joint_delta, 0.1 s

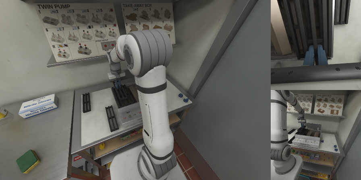R joints -6 16 103 0 61 4, 547 53 1077, 0 0 -100, -4 100 0, 9. Torso joints 505. Base. Camera 2 121 1542, 68 -25 -68, -35 -94 0

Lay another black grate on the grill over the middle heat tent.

R566479536497490436491 B500500500
